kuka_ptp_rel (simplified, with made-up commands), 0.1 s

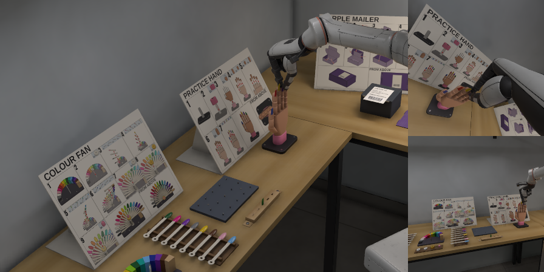R joints -7 7 90 -14 43 -19, 721 87 236, 18 -10 -98, 96 24 15, 0, tips 21 52 177, 24 73 178, 9 64 89, -14 61 79, -31 60 72. Torso joints 309. Base. Camera -857 1221 1200, 76 -40 -51, -49 -87 -6

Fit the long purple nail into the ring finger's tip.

PTP_REL {A1 0.00, A2 -0.03, A3 -0.09, A4 -0.04, A5 0.14, A6 -0.04}
GRIP(0.5)
SET_thumb({thumb_x 0.6, thumb_y -2.0, thumb_z 0.0})
